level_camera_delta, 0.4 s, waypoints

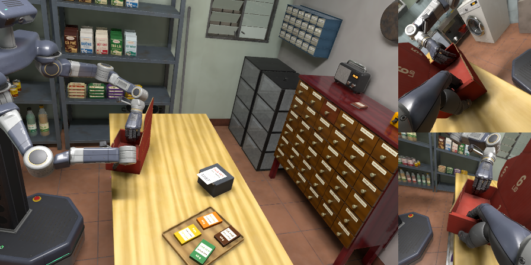R -253 876 1084, -38 91 14, 12 -10 99, 6, tips 16 37 123, 21 57 125, 4 59 124, -12 58 122, -28 68 109. L -233 873 1312, 0 100 -2, 7 2 100, 7, tips 15 -34 125, 21 -57 126, 4 -56 126, -12 -56 122, -27 -56 109. Base. Camera 1727, 8 51 86, 99 -15 0

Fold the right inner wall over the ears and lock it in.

R499523500500500501494t500505499i500497499m500500500r500498499l500500500 L500500500500500500497t500498499i500502499m500501499r500501500l500500500 B500500500
